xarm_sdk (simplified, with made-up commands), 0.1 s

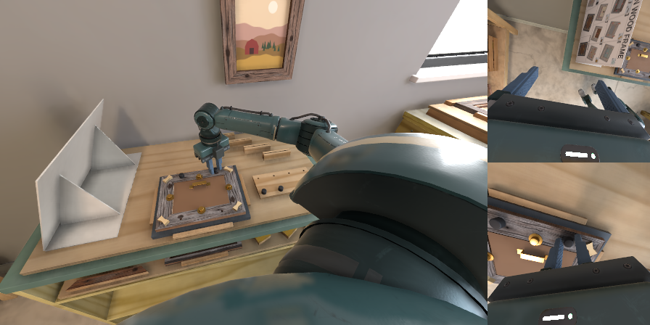R 503 -328 57, 0 0 -100, -4 -100 0, 24. L 596 253 414, 29 -19 -94, -56 -83 -1, 110. Base. Head -45 42. Camera 88 -59 522, 52 -53 -67, -71 -71 0
right.set_servo_cartesian([503.2, -327.7, 56.7, 180.0, 0.0, -2.1])
right.set_gripper_position(183)
left.set_servo_cartesian([596.3, 253.5, 413.9, -179.7, -20.0, -33.9])
left.set_gripper_position(850)
base.move(0.0, 0.0, 0.0)
head.move(-45.1, 42.1)

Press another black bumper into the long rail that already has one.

right.set_servo_cartesian([503.2, -327.8, 61.7, 180.0, 0.1, -2.1])
left.set_servo_cartesian([596.4, 253.3, 413.7, -179.6, -20.0, -33.9])
base.move(0.1, 0.1, 0.0)
head.move(-44.9, 42.1)
